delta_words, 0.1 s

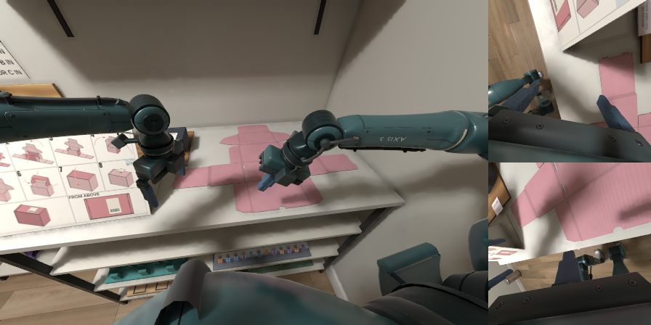R 51 342 292, -45 89 11, 89 45 -2, 0. L -208 344 295, -13 99 0, 31 4 95, 110. Base. Head -15 41. Camera 1290, 0 66 75, 100 0 0

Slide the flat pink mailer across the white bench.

R right 7 down 25 near 6 cw 4 tipleft 6 L left 5 down 13 away 32 tipaway 1 ccw 9 tipleft 1 B500500500 E500500
